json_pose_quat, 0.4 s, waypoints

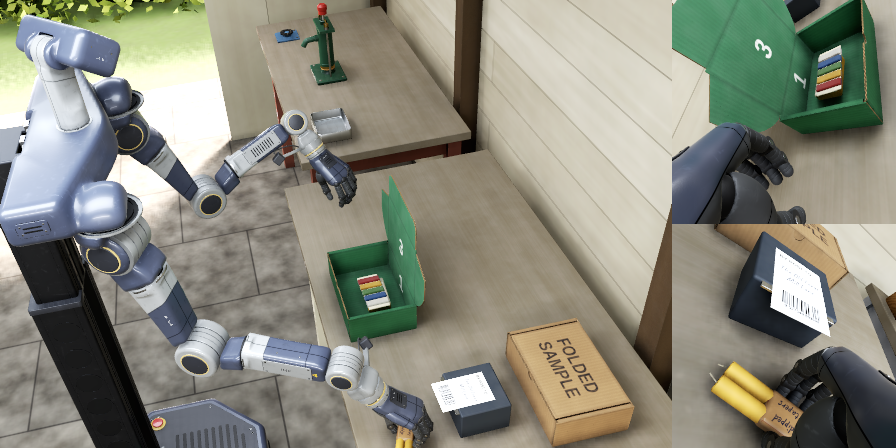R 570 -407 15, 0 0 -100, 95 -32 0, 32, tips 16 24 124, 21 71 125, 4 71 125, -13 70 122, -27 69 109. L 565 255 152, 11 8 -99, -59 81 0, 30, tips 15 -24 125, 21 -69 125, 4 -69 126, -12 -70 122, -27 -72 109. Base. Camera 340 -1298 1314, 11 77 -62, 98 -20 -8
{"right": {"position": [0.570, -0.407, 0.015], "rotation": [0.002, 0.813, 0.582, -0.001], "gripper": 0.032, "thumb": [0.016, 0.024, 0.124], "index": [0.021, 0.071, 0.125], "middle": [0.004, 0.071, 0.125], "ring": [-0.013, 0.070, 0.122], "little": [-0.027, 0.069, 0.109]}, "left": {"position": [0.565, 0.255, 0.152], "rotation": [0.066, -0.308, 0.949, 0.020], "gripper": 0.030, "thumb": [0.015, -0.024, 0.125], "index": [0.021, -0.069, 0.125], "middle": [0.004, -0.069, 0.126], "ring": [-0.012, -0.070, 0.122], "little": [-0.027, -0.072, 0.109]}, "base": [0.000, 0.000, 0.000]}

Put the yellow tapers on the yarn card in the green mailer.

{"right": {"position": [0.570, -0.407, 0.051], "gripper": 0.017, "thumb": [0.016, 0.041, 0.119], "index": [0.021, 0.062, 0.123], "middle": [0.004, 0.066, 0.124], "ring": [-0.012, 0.067, 0.121], "little": [-0.027, 0.067, 0.109]}, "left": {"position": [0.566, 0.255, 0.151], "rotation": [0.065, -0.310, 0.948, 0.020], "gripper": 0.029, "index": [0.021, -0.070, 0.126], "middle": [0.004, -0.069, 0.125], "ring": [-0.012, -0.071, 0.122]}}
